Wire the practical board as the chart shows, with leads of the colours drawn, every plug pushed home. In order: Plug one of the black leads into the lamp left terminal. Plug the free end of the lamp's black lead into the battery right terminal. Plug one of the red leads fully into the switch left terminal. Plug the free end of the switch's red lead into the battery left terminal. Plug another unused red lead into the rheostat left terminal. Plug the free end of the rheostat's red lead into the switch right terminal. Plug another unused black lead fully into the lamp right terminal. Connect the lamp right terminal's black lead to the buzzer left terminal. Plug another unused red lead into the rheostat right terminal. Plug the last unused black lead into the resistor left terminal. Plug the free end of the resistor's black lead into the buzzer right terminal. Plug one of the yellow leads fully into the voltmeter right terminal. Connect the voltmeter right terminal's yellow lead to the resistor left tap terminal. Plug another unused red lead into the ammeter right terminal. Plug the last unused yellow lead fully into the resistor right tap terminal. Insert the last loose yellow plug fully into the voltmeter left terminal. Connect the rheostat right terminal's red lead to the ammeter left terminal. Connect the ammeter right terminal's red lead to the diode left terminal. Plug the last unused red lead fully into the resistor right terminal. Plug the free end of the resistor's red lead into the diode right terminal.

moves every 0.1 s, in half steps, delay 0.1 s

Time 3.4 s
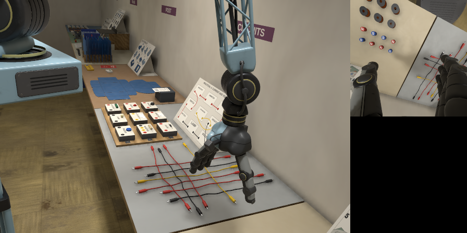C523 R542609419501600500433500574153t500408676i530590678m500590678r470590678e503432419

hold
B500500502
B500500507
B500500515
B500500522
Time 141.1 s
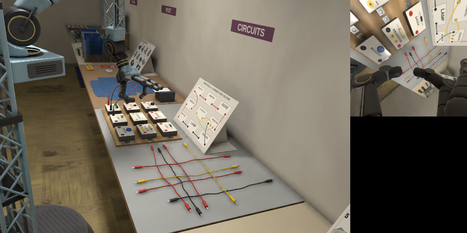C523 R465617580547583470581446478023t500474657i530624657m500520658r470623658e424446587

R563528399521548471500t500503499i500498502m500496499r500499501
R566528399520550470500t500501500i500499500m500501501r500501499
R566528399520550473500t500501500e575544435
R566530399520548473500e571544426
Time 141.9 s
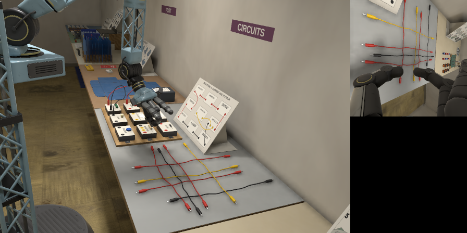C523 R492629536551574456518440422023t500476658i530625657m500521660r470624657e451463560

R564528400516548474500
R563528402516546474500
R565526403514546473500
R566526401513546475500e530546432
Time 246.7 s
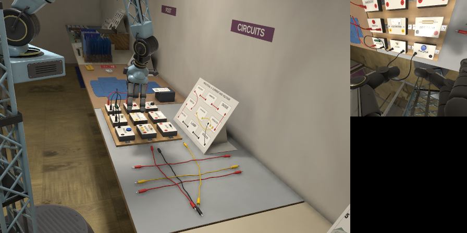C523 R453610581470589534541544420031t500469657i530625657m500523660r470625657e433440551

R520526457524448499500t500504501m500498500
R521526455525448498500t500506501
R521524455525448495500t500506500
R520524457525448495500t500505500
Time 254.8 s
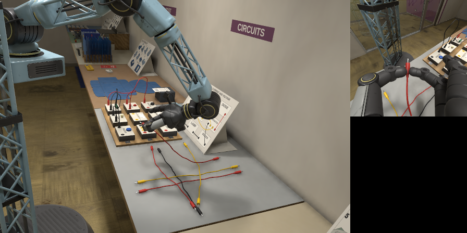C523 R480612515419545538542500591004t500484659i530594677m500510661r470594676e459495489

R527416502517564527500
R527418504520564527500
R529422506525562523500
R533426507529562521500
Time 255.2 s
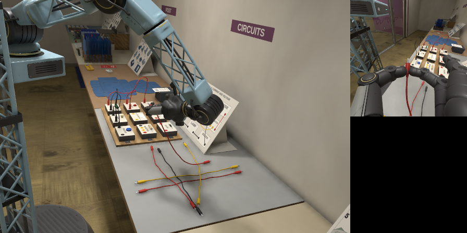C523 R486594517438525575577500564004t500483659i530594677m500510661r470594676e451493475

R538428511529562519500
R541430516531560515500
R546432520530558511500
R550436521529558509500
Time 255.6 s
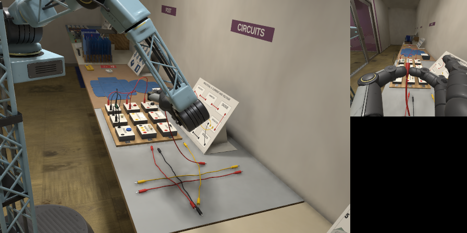C523 R495579521473502596596500527004t500483659i530594677m500510661r470594676e441489463

R554438526527556504500
R557440531526552503500
R563444537523548501500
R567448542520546498500
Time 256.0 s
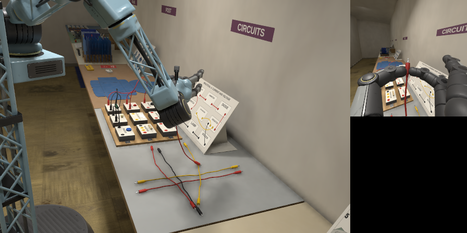C523 R508565527508484598600500492004t500483659i530594677m500510661r470594676e434484457

R568450546514542499500
R566454552511538499500t500517489m500475482
R559456557508532499500
R550456562507528498500
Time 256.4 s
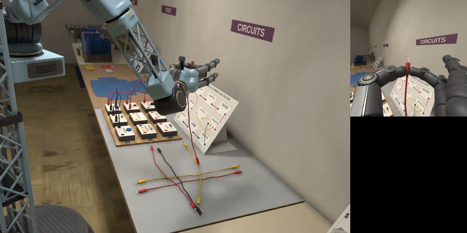C523 R523555537533475591594500466004t500483659i530594677m500510661r470594676e432481458

R536456569504524498500
R523456576500520500500
R509456583500514500500
R496454587500510500500
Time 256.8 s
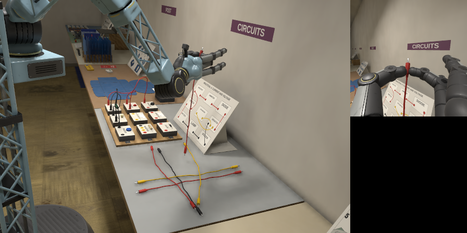C523 R528545553544473586589500454004t500483659i530594677m500510661r470594676e432474463

R486454589500508500500
R476452592500506500500
R470456587t500514490i500499500m500479486r500499501
R470460577499502502500t500511493i500496501m500484490r500496502
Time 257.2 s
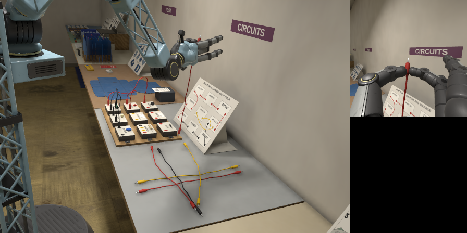C523 R524536572548473584587500450004t500483659i530594677m500510661r470594676e432466470

R476466563t500509494i500497501m500488492r500497501
R480474553500502500500i500500501r500499500
R485480540i500502499r500502499
R491486526
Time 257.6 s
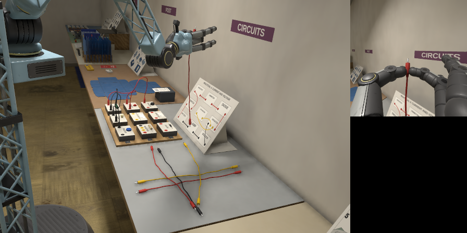C523 R520530583549474583586500449004t500483659i530592677m500511661r470592677e431460475

R493490515
hold
hold
hold
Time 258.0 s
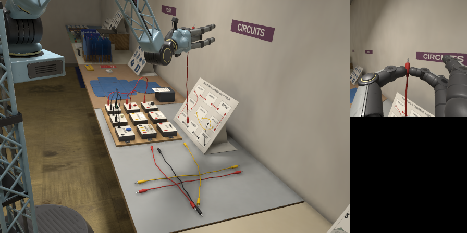C523 R519529585549474583586500449004t500483659i530593676m500511661r470593677e431459476

hold
R499500502
hold
hold
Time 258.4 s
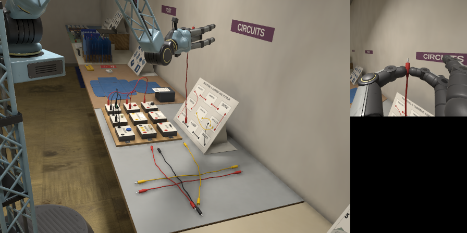C523 R519529585549473583586500449004t500483659i530593676m500511661r470593677e431459476

R499498507
R496498515
R491498526
R488500534
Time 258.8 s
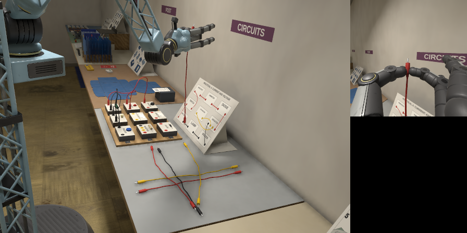C523 R518529588549473583586500449004t500483659i530593676m500511661r470593677e432459478

R486500543
R482498550
R477498562
R474498572
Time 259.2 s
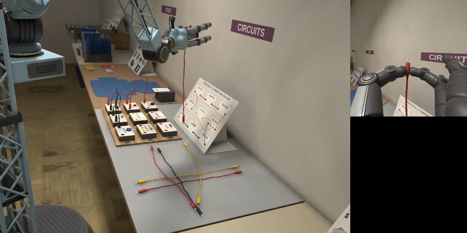C523 R515528598549473583586500449004t500484659i530593676m500511661r470593677e435459482

R471498582
R469498591e527504543
R467498600e529506550
R465498606499502502500e533506561
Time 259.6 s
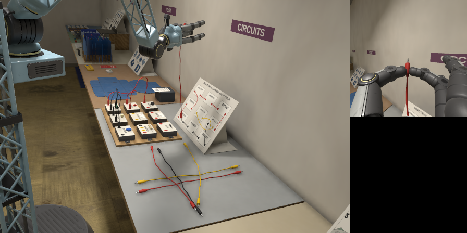C523 R509528617549473583586500449004t500484659i530593676m500511661r470593677e441460492

R462500609i500501500m500487493r500501499e535506568
R461500610500502500500m500486492e535510573
R468502608498502499500t500511493i500501500m500484490e534514578
R475504606e533516579
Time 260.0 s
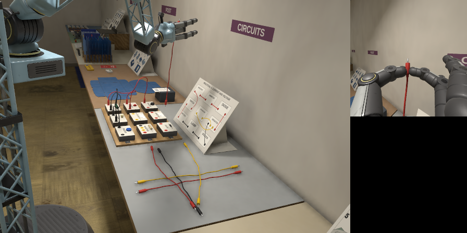C523 R502528640550473582585500448004t500484659i530594676m500511661r470594676e449463507

R483506603499504502500t500509494i500499500m500486492r500500501e533520579
R490510600t500511493m500484490e532526578
R499512598500504500500t500512492i500501500m500481488e530532579
R508516594500504500500t500514491i500501500m500479486e529534578
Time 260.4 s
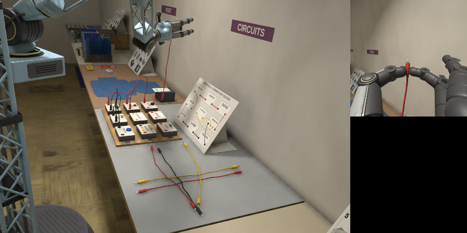C523 R500530662552473581584500446004t500484658i530594676m500511661r470594677e456468523

R514520590499506502500t500515490m500477484r500500499e527538577
R521524585t500517489m500475482
R524532577497504500500
R528538567499504502500r500501500
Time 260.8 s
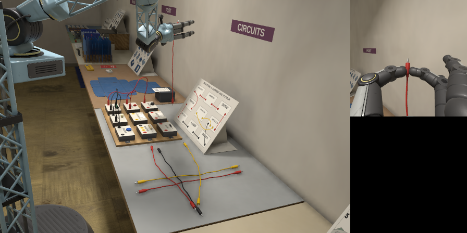C523 R504535680554474580583500444004t500484659i530595676m500511661r470594676e462477539

R528546557497504503500e519550552
R531552547496504502500e518552544
R529556540496504502500e517550540
R523558535495504503500e514546540
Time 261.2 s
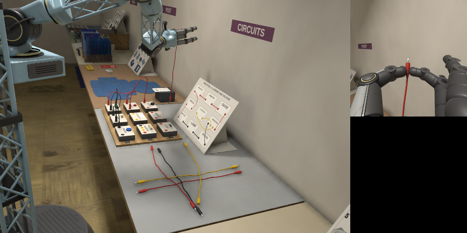C523 R510545691556476579581500442004t500484659i530595676m500511661r470595676e466488549

R517560527
R513558519495502503500
R508556512t500516489m500476484r500499500
R504550508496500505500t500513491i500498501m500480487
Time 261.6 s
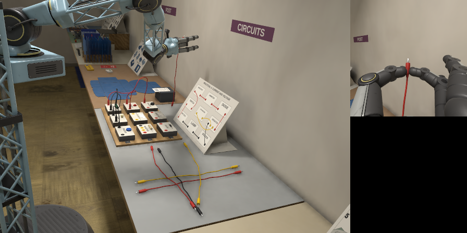C523 R513558696558479579580500441004t500484659i530595676m500511661r470594676e468496556

R499548504496500505500m500481488r500499500e506528508
R497540500495500503500t500509494i500497501m500486492r500498501e506524505
R497534500i500499500m500487493r500499501
R497528500496500502500t500508494
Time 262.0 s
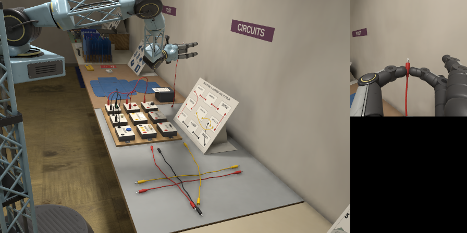C523 R513567697558482579580500441004t500484659i530592677m500511661r470593677e469501557

R497522500i500502499r500501499
R500514500
hold
R500502500
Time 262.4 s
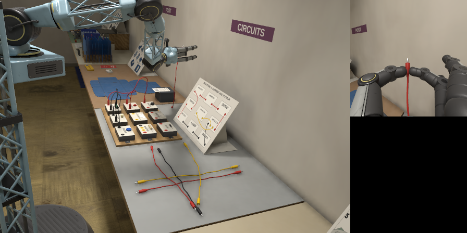C523 R513570697559484579580500441004t500484658i530593677m500511661r470593676e469503558

hold
hold
R497508497496498505500
R495520493488492508500
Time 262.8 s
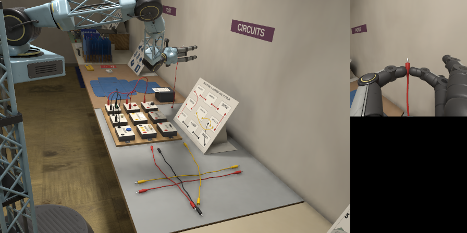C523 R513571697558485580581500441004t500484658i530593677m500511661r470594676e469502558

R490536490479486513500
R487548487469482519500t500509494i500501500m500486491r500501500e491456477
R481564485460476524500t500511493m500483489e488448474
R480574481453472526500t500512492m500481487e484442479
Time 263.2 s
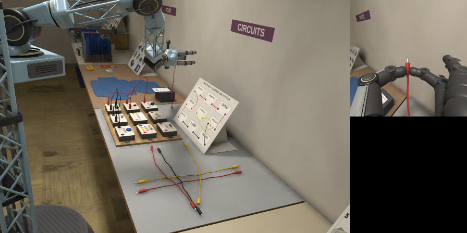C523 R510582695548509587588500452004t500484658i530595676m500511661r470595676e468494553

R478576479446472525500t500514491m500478485
R478572482444474524500t500515490m500476483e469432521
R476562482441478521500t500517489m500474481e463432542
R477554481439482520500e465442546
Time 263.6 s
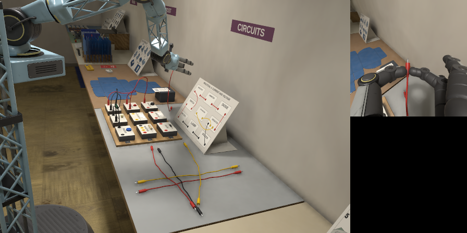C523 R505598691528548583595500468004t500484658i530595676m500511661r470595676e462482556

R478544482441486518500
R483540483442490514500
R479542485443490513500
R473542488442490514500
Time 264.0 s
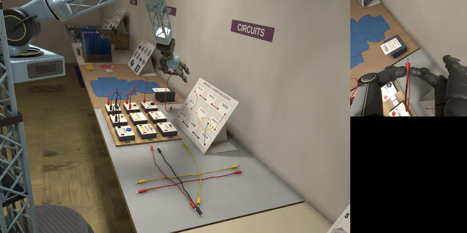C523 R500608686514580558597500476004t500484659i530595676m500511661r470595676e459479564

R473544488440490513500
R472546487439488512500
R467548486437486510500
R462550484436484509500e470550618
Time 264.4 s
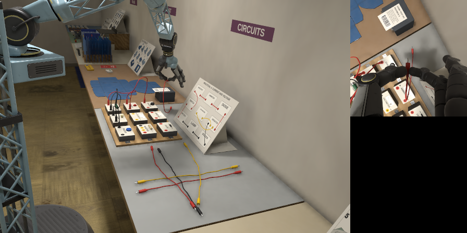C523 R494619682503598520599500484004t500484659i530595676m500511661r470595676e457486580

R458548481435482506500
R454546480437480505500
R448550478436478502500
R442554476438478500500
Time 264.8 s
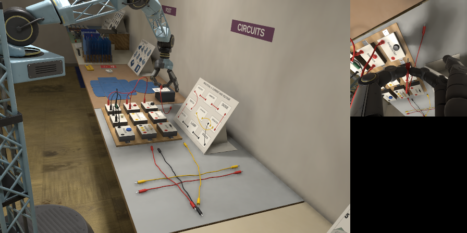C523 R485628676499597476600500497004t500484659i530595676m500511661r470595676e450498603

R437558476442480498500
R438562477447482498500t500518489m500473481
R444564480456486497500
R454560483468490497500
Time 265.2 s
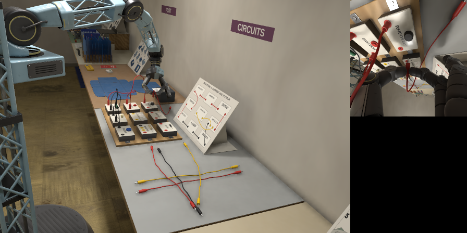C523 R473640670504582443600500508004t500484659i530595676m500511661r470595676e439516622

R468548489480494496500e466552542
R482534493m500473482r500499500
R493520499496498499500t500514491i500497501m500478486r500497501
Rt500511493i500495502m500483490r500496502
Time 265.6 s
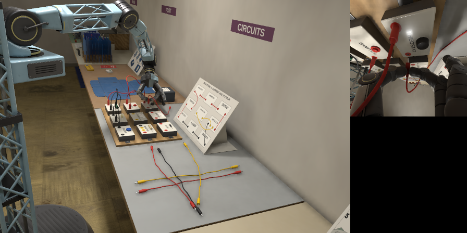C523 R469647669507576435599500511003t500484660i530594677m500510662r470593676e435523628

Rt500510494i500498501m500485491r500498501
Ri500501500r500501500
Ri500502499
hold
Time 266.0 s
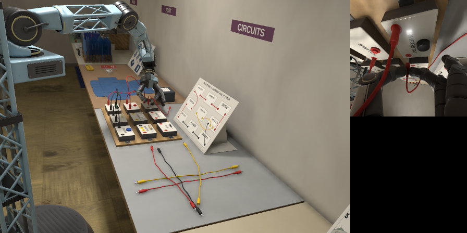C523 R469647669507576435599500511003t500484660i530593677m500510662r470593677e435524628

hold
hold
R500500500499500502500
R500502500489500501500i500501499r500501499
R500506503477500499500
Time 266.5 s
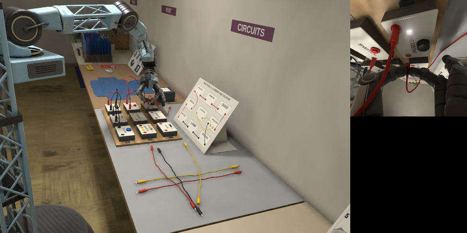C523 R469647669507575434599501511003t500484660i530593677m500510662r470593677e434526629

R499510504473500498500t500511493m500483490
R499508504473498498500t500513492i500501500m500481488r500501500
R498508499481498498500t500514491m500479486
R498508499t500516490m500476484
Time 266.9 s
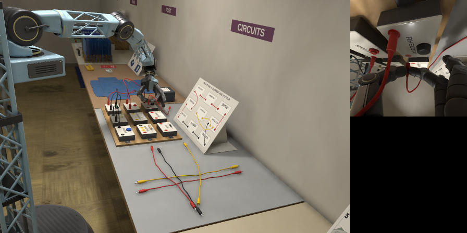C523 R469648669507563422599502511004t500484660i530594676m500510662r470594676e427542635

Rt500515490m500477485
Rt500512492i500497501m500482489r500497501
Rt500510494i500498501m500485491r500498501
Rr500499500
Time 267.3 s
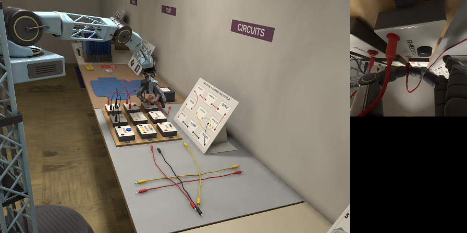C523 R469649669508561421599502511003t500484660i530593677m500510662r470593677e426543635

R500500500i500501500r500501500
R500502500
R498508499
R498512499
R499512502
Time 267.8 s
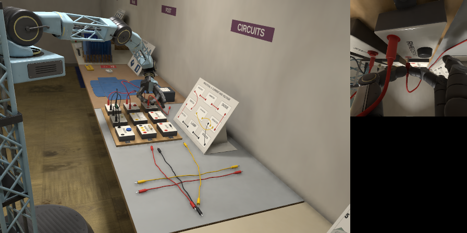C523 R469650669508561421599502511003t500484660i530594677m500510662r470594677e426544635

R500510503t500511493m500484490r500500499
R500508503499500502500t500513492i500501499m500481488
Rt500514491m500479486r500501499
Rt500516490m500476484
